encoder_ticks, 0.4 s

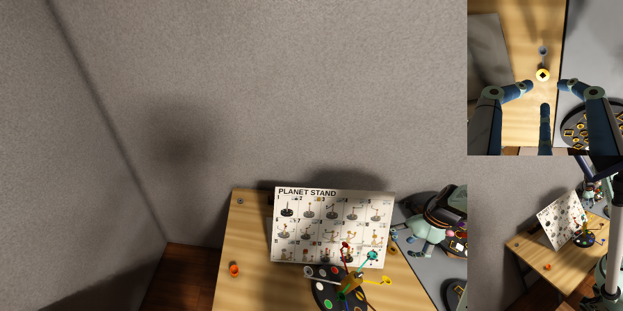R joints 40 45 79 6 52 76, 440 -384 80, -2 1 -100, -49 -87 0, 45, tips 0 -31 146, 27 15 146, -27 15 147. Torso joints 288. Base. Camera 58 220 733, 79 10 -61, 12 -99 0
2504,2564,2943,2112,2638,2910,45,0,-31,146,27,15,146,-27,15,147,288,0,0,2048

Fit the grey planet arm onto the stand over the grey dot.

2491,2579,2947,2113,2612,2920,46,0,-31,146,27,15,146,-28,15,147,288,0,0,2048
